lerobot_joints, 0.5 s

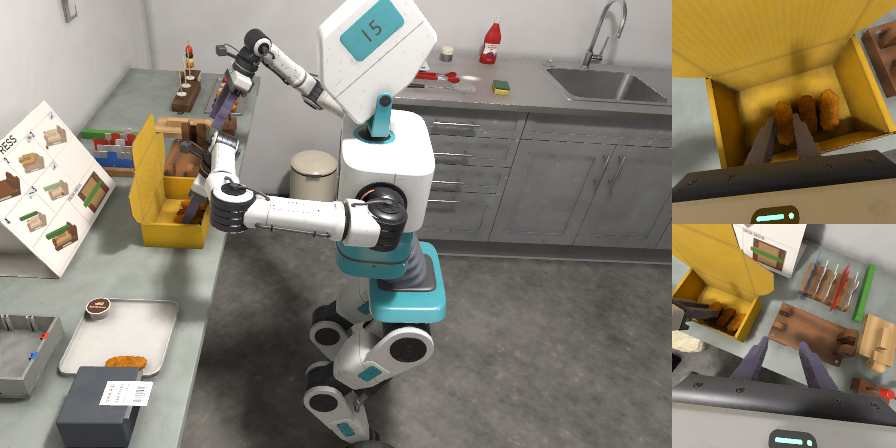R joints 76 57 -38 106 -100 103 22, 518 -300 1050, 47 16 -87, 32 -95 0, 57. L joints 96 9 -96 89 -108 79 78, 543 -29 884, 42 -3 -91, -8 -100 0, 30. Torso joints 283. Base. Camera 171 1138 1750, -2 -81 -59, -100 -3 8
{"right_j1.pos": 75.7, "right_j2.pos": 57.0, "right_j3.pos": -37.7, "right_j4.pos": 106.3, "right_j5.pos": -100.2, "right_j6.pos": 103.4, "right_j7.pos": 21.9, "right_grip.pos": 45, "left_j1.pos": 96.3, "left_j2.pos": 9.0, "left_j3.pos": -95.5, "left_j4.pos": 88.6, "left_j5.pos": -108.1, "left_j6.pos": 79.5, "left_j7.pos": 78.0, "left_grip.pos": 24, "t1.pos": 282.5, "forward.pos": 0.0, "left.pos": 0.0, "turn_left.pos": 0.0}

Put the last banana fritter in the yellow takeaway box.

{"right_j1.pos": 75.7, "right_j2.pos": 57.0, "right_j3.pos": -37.7, "right_j4.pos": 106.3, "right_j5.pos": -100.2, "right_j6.pos": 103.4, "right_j7.pos": 21.9, "right_grip.pos": 45, "left_j1.pos": 95.0, "left_j2.pos": 9.1, "left_j3.pos": -96.5, "left_j4.pos": 88.9, "left_j5.pos": -109.5, "left_j6.pos": 78.4, "left_j7.pos": 78.7, "left_grip.pos": 29, "t1.pos": 282.5, "forward.pos": 0.0, "left.pos": 0.0, "turn_left.pos": 0.0}
